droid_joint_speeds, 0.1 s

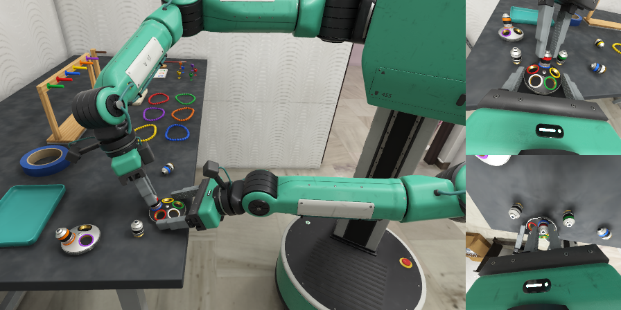R joints 90 61 -110 77 -65 73 50, 604 -455 47, -11 32 -94, -67 -72 -17, 21. L joints 54 -19 -81 51 -127 17 -2, 589 -415 16, 31 -86 -40, -94 -35 1, 79. Torso joints 611. Camera 924 -87 471, -73 -39 -56, -50 87 4

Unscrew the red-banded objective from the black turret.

[-0.16, 0.01, 0.25, -0.02, -0.12, 0.11, -2.00, 0.89, 0.00, 0.00, 0.00, -0.01, 0.00, 0.00, 0.00, 0.37, 0.001]
